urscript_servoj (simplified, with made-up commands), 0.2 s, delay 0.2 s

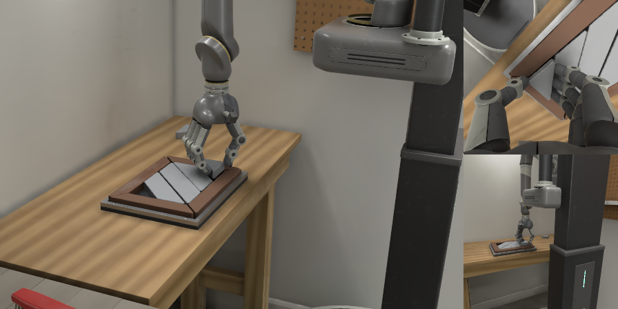R joints -8 52 2 130 34 -3 -69, 411 57 65, 0 0 -100, 71 71 0, 45, tips 0 -36 176, 30 32 178, 0 32 178, -30 32 178. Torso joints 884. Camera -153 1428 639, 33 -87 -35, -93 -36 3
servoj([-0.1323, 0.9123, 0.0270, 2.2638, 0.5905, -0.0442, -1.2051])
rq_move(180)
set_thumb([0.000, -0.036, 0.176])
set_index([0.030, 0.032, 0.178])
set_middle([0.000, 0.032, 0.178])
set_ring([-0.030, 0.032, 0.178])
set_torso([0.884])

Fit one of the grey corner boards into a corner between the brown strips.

servoj([-0.1268, 0.9319, 0.0349, 2.2540, 0.5909, -0.0588, -1.1995])
rq_move(204)
set_thumb([0.000, -0.017, 0.171])
set_index([0.030, 0.023, 0.176])
set_middle([0.000, 0.023, 0.176])
set_ring([-0.030, 0.023, 0.176])
